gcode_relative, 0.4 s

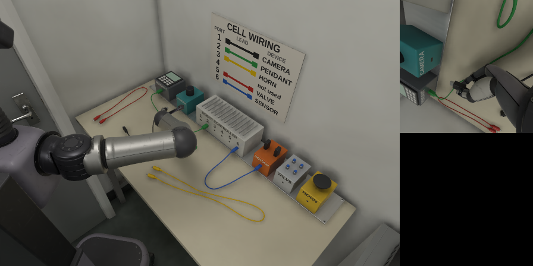R 570 -238 69, 91 40 -8, -5 -8 -100, 1, tips 13 29 104, 14 49 106, 6 38 53, -8 36 47. Base. Camera -322 -556 905, 68 11 -72, 16 -99 -1

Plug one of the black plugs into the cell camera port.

G91 G1 X15.5 Y-15.9 Z-18.2 A1.7 B-1.3 C-2.3 S0.0
M100 (thumb) 0.8 1.3 -0.2
M100 (index) 0.4 -1.3 -0.3
M100 (middle) 0.0 0.5 -1.2
